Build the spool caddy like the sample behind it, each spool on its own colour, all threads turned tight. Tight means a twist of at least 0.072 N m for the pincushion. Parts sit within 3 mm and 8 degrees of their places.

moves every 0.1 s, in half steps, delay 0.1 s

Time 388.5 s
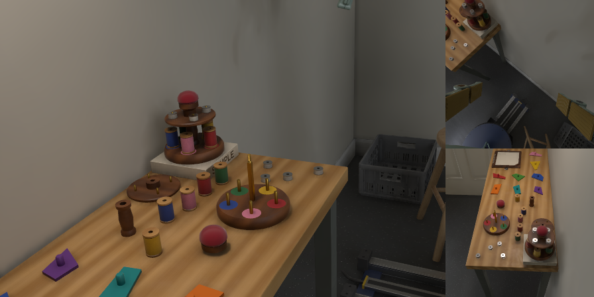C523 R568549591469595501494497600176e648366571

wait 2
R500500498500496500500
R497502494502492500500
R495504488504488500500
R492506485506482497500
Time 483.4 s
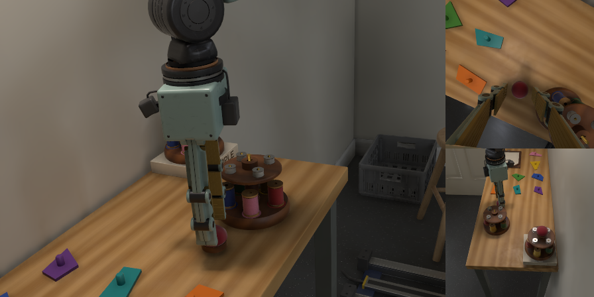C523 R485608426500600500518500598066e578469473

R500532500
R500522500
R500514500
R500510500
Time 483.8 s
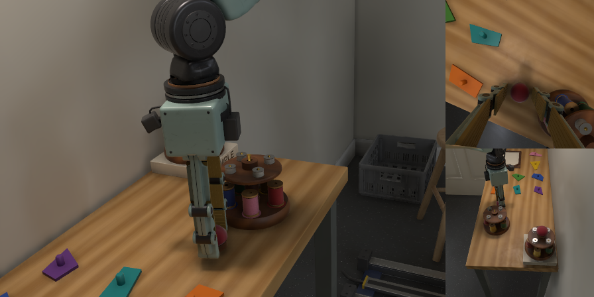C523 R485614426500600500518500598066e577473473

hold
hold
R500500500498500500473
hold
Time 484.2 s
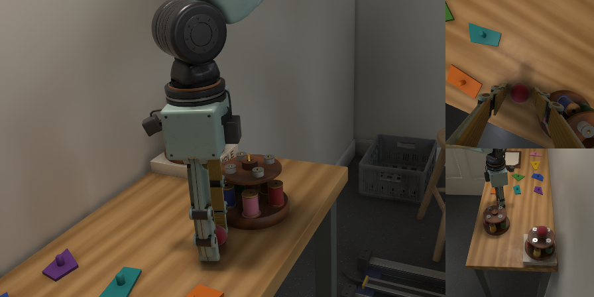C523 R485615426500600500518500598066e577473473

hold
hold
hold
hold
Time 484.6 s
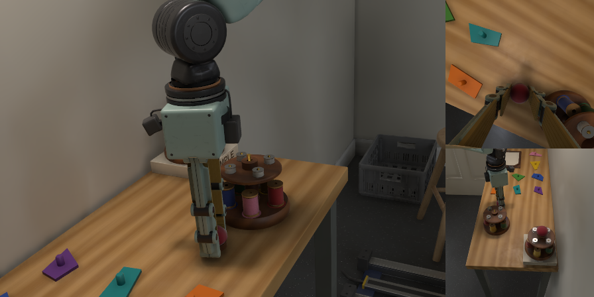C523 R485615426500600500518500598046e577473473

R500498500
R500488500
R500474500500500500490
R502448502500498500500
R505426508
R512410521502494498500
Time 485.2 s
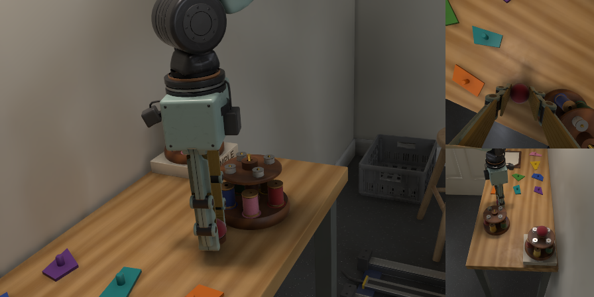C523 R485610426499600499517501598045e578469474

R522408534502492498500
R531416549502488498500
R539424562502484498500
R544440572502482496500
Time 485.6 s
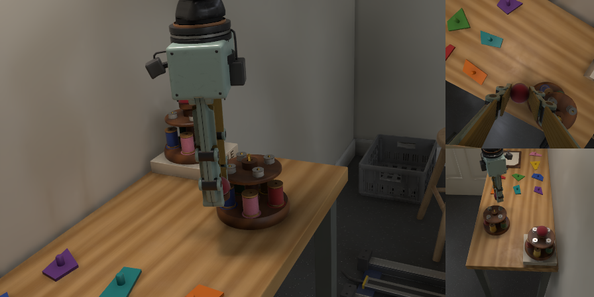C523 R489592432498600499512501599045e583450478

R548454577502480496500
R548468577502480496500
R544482570502482496500
R531498551504488496500
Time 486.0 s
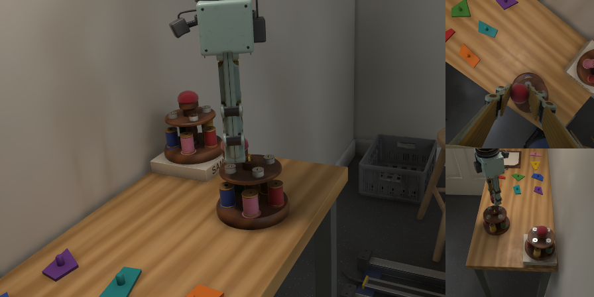C523 R497583445498600499500501600045e589430488

R519508530504492496500
R509510511
R502506504
hold
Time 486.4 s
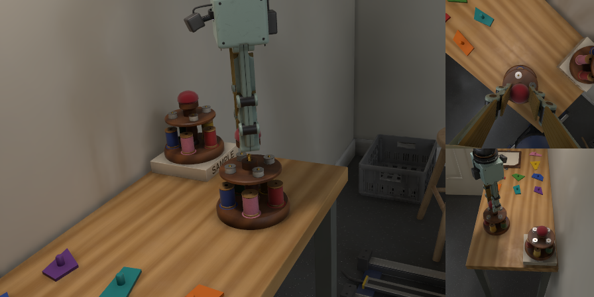C523 R503582455500600499492501600045e590426491

hold
R500510498
R500516500
R498518500
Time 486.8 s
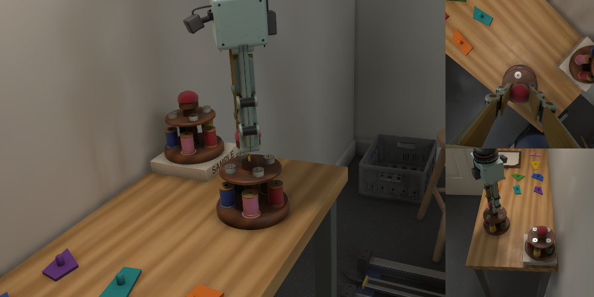C523 R503583455500600500492500600045e589427491

R498512500
R500508500
R500508500
R500506500
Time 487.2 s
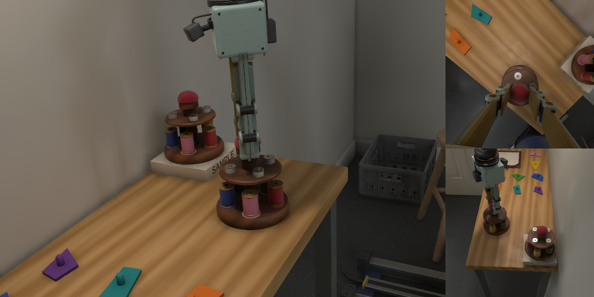C523 R503586455500600500492500600045e588429491

R500506500
R500506500
R502504500
R500502500
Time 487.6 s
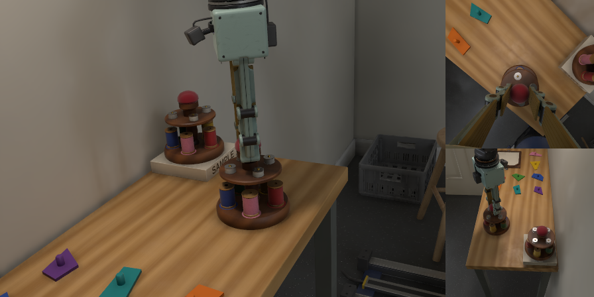C523 R503587455500600500492500600045e588429491

hold
hold
R500502500500534500500
R500502498500568500500
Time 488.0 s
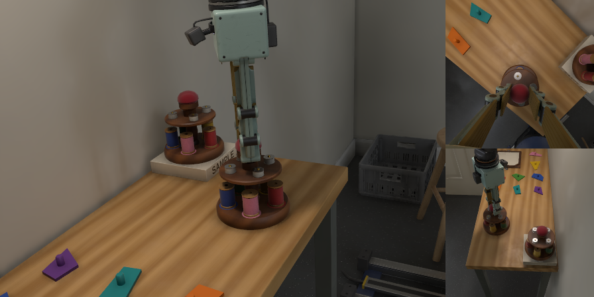C523 R503587455500600500493500600045e588429491

R500502498500586500500
R500502498500586500500
R500502500500584500500
R500502498500584500500
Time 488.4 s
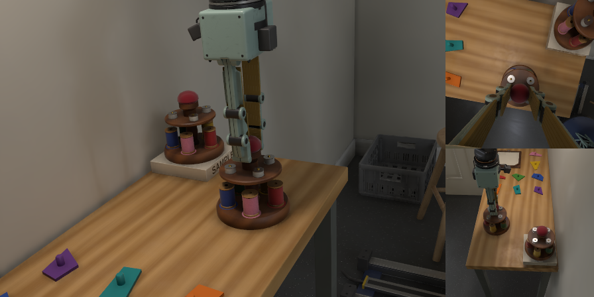C523 R503587455500600500550500586045e588429491

R500502498500586500500
R500502498500586500500
R498502498500586500500
R498502498500586500500
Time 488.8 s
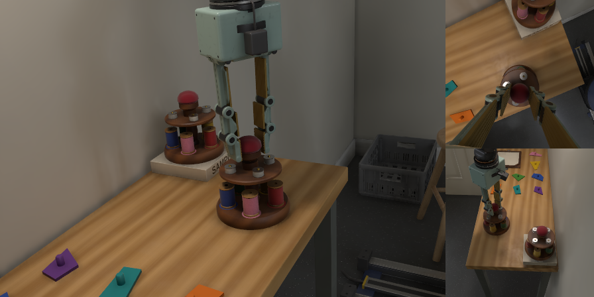C523 R503587455500600500591500542045e588429491

R498502498500586500500
R498502498500584500500
R498502498500584500500
R498502498500586500500
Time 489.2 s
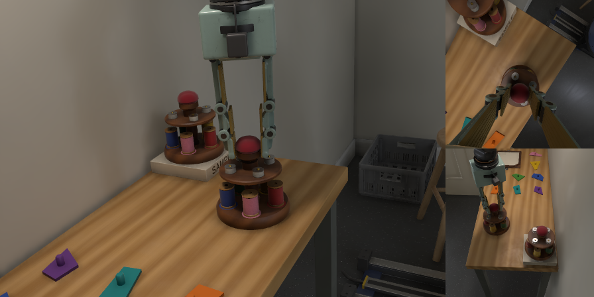C523 R503587455500600500598500483045e588429491

R498502498500586500500
R498502498500586500500
R498502498500586500500
R498502498498586500500
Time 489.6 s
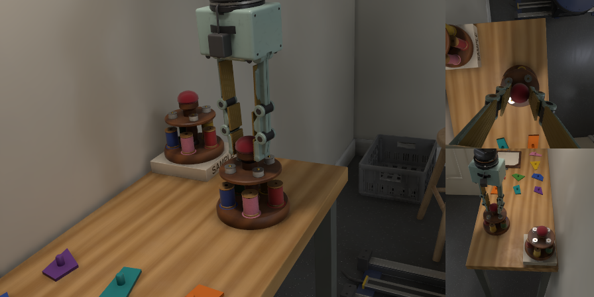C523 R503587455500600500570500429045e588429490

R498502498498584500500
R498502498500586500500
R498502498500586500500
R498502498500586500500
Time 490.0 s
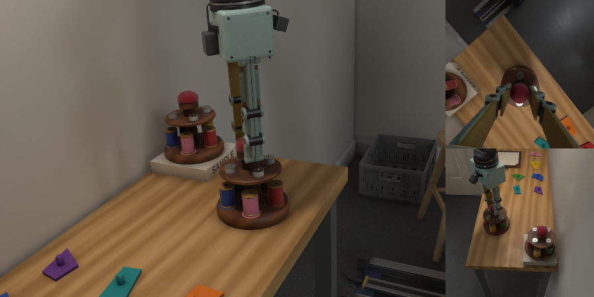C523 R503587455500600500517500401045e588429490

R496502498500584500500
R496502498500586500500
R498502500500586502500
R498502500500586502500
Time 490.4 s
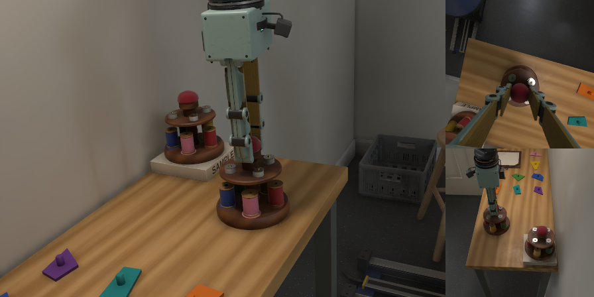C523 R503587455500600500457500410045e588429490

R498502500500584500500
R498502500498584500500
R498502500498586500500
R498502500500586500500
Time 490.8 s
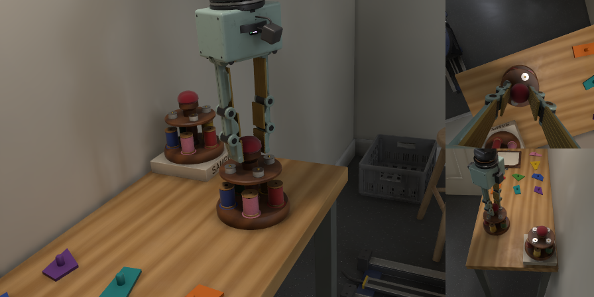C523 R503587455500600500413500450045e588429491

R498502500500586500500
R498502500500584500500
R498502500500586500500
R498502500500586500500
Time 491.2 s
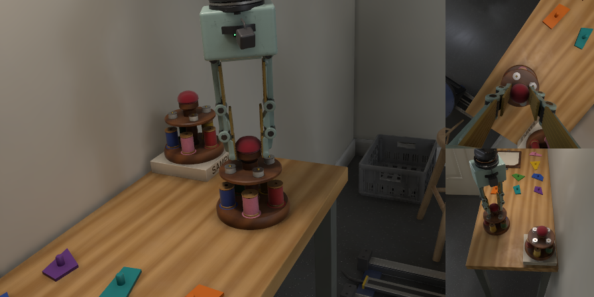C523 R503587455500600500400500509045e588429491

R498502500500586500500
R498502500500584500500
R498502500500584500500
R498502500500574500500
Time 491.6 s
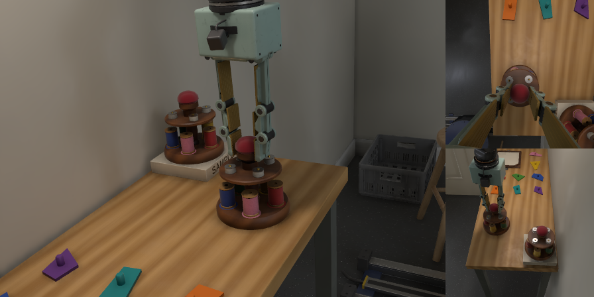C523 R503587455500600500424500565045e588429491

R500502500500546500500
hold
hold
R500502500500498500511
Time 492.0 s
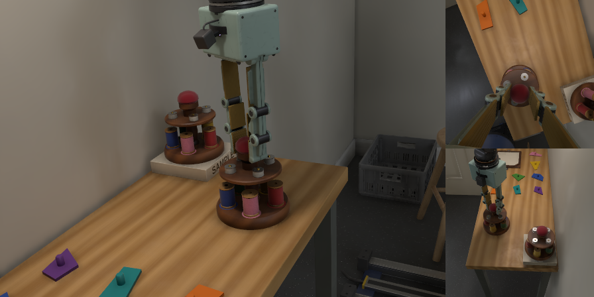C523 R503587455500600500445500583045e588429491

hold
hold
R498502500500500500500
hold
R500500500500476500500
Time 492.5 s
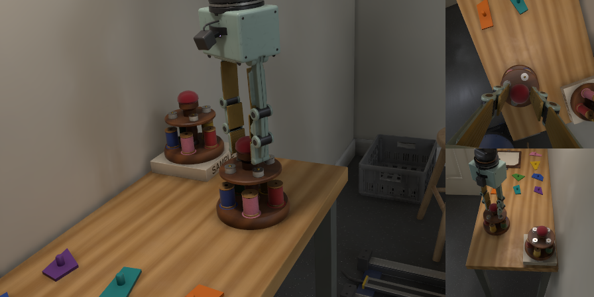C523 R503588455500600500444500583057e588430491

R502500500500444500500
R500500500500422500500
R500500500500416500500
R500500500500414500500
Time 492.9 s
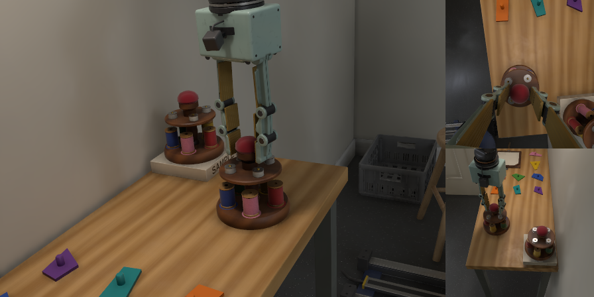C523 R503588455500600500421500561057e588429491

R500500500500414500500
R500498500500416500500
R500500500500416500500
R500500500500416500500
